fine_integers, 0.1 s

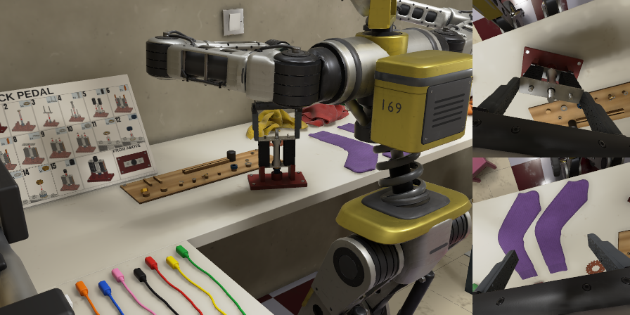R 299 -291 1052, 0 0 -100, 0 100 0, 110. L 306 56 956, 0 0 -100, 51 86 0, 95. Base. Camera -619 805 1347, 78 -52 -36, -57 -82 -3
29926,-29101,105248,3,31410,4,11000,30577,5597,95610,8280,30290,-45,9524,0,0,0

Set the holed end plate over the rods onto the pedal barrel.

29947,-29103,105233,3,31415,4,11000,30595,5594,95531,8286,30291,-56,10524,6,-4,0
